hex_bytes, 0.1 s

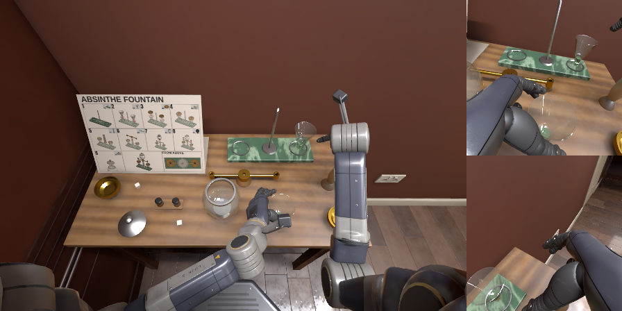R 324 515 444, -13 84 53, 97 1 23, 95, tips 15 -8 124, 24 102 125, 6 102 125, -10 40 66, -21 39 60. L 138 626 258, 68 69 24, 34 0 -94, 94, tips 15 7 124, 23 -101 126, 6 -102 125, -10 -40 66, -21 -39 60. Base. Head 0 54. Camera 734, 0 81 59, 100 0 0

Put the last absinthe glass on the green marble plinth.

6EE81F7B17E87658270318008008008008008008008008008008008008008008007FF8008048008008004168017C580180083F801800839800800800800800800800800800800800800
